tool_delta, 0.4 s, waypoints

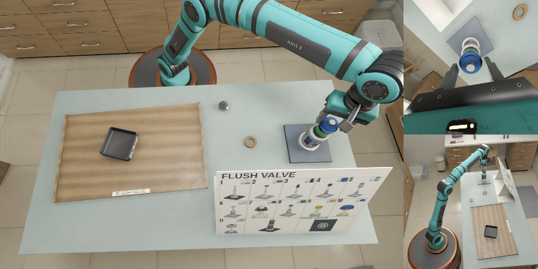R 366 621 277, 0 100 0, -93 0 37, 60. Base. Camera 1688, -3 93 37, 100 3 0

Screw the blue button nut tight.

R500500501499499397500 B500500500
